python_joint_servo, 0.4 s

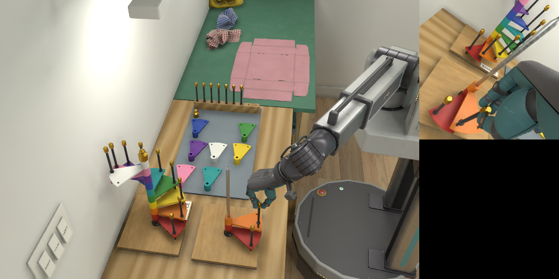R joints -67 96 163 -34 -85 73, 401 599 1007, -2 0 -100, 100 -9 -2, 5, tips 15 38 122, 23 59 122, 6 58 123, -8 29 63, -17 31 56. Torso joints 648. Base. Camera 290 1380 1966, 23 -71 -67, -96 -27 -4
arm.servo_j([-1.178, 1.669, 0.163, -0.592, -1.477, 1.271])
arm.gripper.move(0.005)
arm.move_thumb(0.015, 0.038, 0.122)
arm.move_index(0.023, 0.059, 0.122)
arm.move_middle(0.006, 0.058, 0.123)
arm.move_ring(-0.008, 0.029, 0.063)
arm.move_little(-0.017, 0.031, 0.056)
torso.move(0.648)
base.move(0.000, 0.000, 0.000)

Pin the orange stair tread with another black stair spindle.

arm.servo_j([-1.178, 1.651, 0.163, -0.593, -1.462, 1.281])
arm.gripper.move(0.000)
arm.move_thumb(0.014, 0.045, 0.120)
arm.move_index(0.023, 0.058, 0.122)
arm.move_middle(0.006, 0.051, 0.120)
arm.move_ring(-0.008, 0.029, 0.062)
arm.move_little(-0.017, 0.031, 0.057)
